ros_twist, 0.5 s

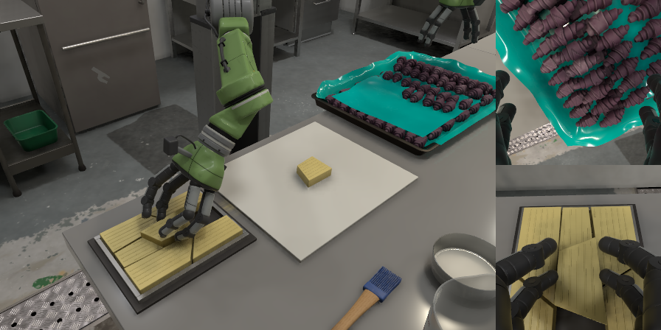R 451 -649 54, -3 -71 -71, -100 4 0, 39, tips 18 -28 147, 18 27 146, -18 29 147, -18 -29 147. L 443 338 137, 4 -3 -100, -52 -86 0, 126, tips 18 74 147, 18 -74 147, -18 -74 147, -18 74 147. Base. Camera 912 -882 546, -59 54 -60, 67 74 1

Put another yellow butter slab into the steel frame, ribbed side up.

right_twist: {linear: {x: -0.001, y: -0.001, z: 0.001}, angular: {x: 0.00, y: 0.00, z: 0.00}}
right_gripper: {position: 0.059}
right_thumb: {thumb_x: 0.000, thumb_y: -0.023, thumb_z: 0.000}
right_index: {index_x: 0.000, index_y: 0.023, index_z: 0.000}
right_middle: {middle_x: 0.000, middle_y: 0.022, middle_z: 0.002}
right_ring: {ring_x: 0.000, ring_y: -0.023, ring_z: 0.002}
left_twist: {linear: {x: 0.000, y: 0.000, z: 0.000}, angular: {x: 0.00, y: 0.00, z: 0.00}}
left_gripper: {position: 0.126}
left_thumb: {thumb_x: 0.000, thumb_y: 0.000, thumb_z: 0.000}
left_index: {index_x: 0.000, index_y: 0.000, index_z: 0.000}
left_middle: {middle_x: 0.000, middle_y: 0.000, middle_z: 0.000}
left_ring: {ring_x: 0.000, ring_y: 0.000, ring_z: 0.000}
cmd_vel: {linear: {x: 0.000, y: 0.000}, angular: {z: 0.000}}
